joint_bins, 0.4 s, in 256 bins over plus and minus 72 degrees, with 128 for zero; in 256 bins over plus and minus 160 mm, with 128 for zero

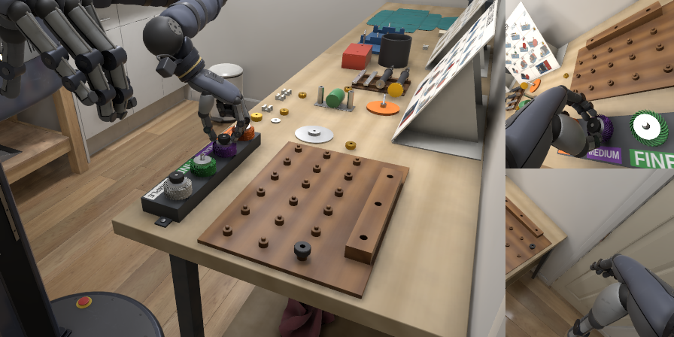R joints 98 70 -61 127 -97 97 -126, 439 -277 332, 0 0 -100, 100 0 0, 96, tips 15 -12 123, 21 106 124, 4 106 125, -13 107 122, -28 104 102. L joints 79 48 -98 137 38 -95 106, 426 166 76, 0 0 -100, -96 -28 0, 28, tips 15 -25 124, 24 -68 125, 7 -68 126, -10 -40 66, -21 -39 60. Torso joints 712. Base. Camera 703 -587 472, -24 83 -51, 96 27 -1

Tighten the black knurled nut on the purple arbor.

128 128 128 128 128 128 128 255 128 128 128 128 128 128 128 128 128 128 128 128 128 128 128 129 132 127 129 127 134 122 48 128 125 128 128 132 128 129 132 127 128 128 128 128 128 128 128 128 128 128
